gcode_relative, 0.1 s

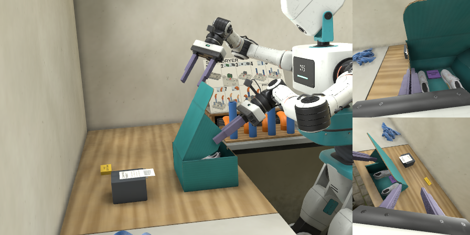R 530 -145 326, 56 33 -76, 72 -64 25, 66. L 497 142 168, 83 3 -56, 5 -100 2, 2. Base. Camera 774 1655 568, -9 -97 -20, -99 11 -7

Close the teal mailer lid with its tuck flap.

T1 G91 G1 X4.8 Y5.1 Z3.1 A-1.2 B0.3 C3.8 S66.0
T2 G91 G1 X0.0 Y0.0 Z0.0 A0.0 B0.0 C0.0 S0.0
